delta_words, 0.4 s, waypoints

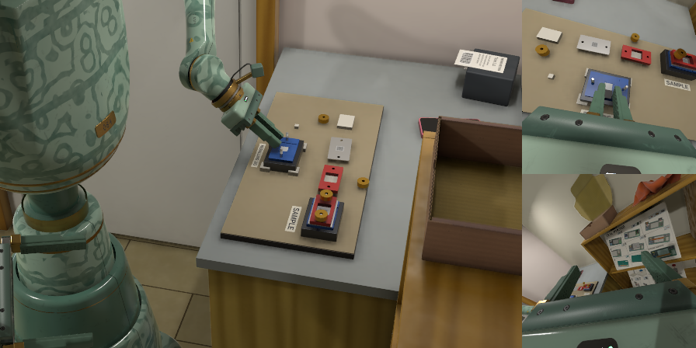R -205 687 659, 97 10 22, 17 37 -91, 110. L 36 1005 1405, 73 67 -16, -21 0 -98, 15. Base. Camera 1071, 0 62 79, 100 -1 0

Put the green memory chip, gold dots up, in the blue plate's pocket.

R right 0 L right 8 down 2 tipaway 0 close 1 B500500500
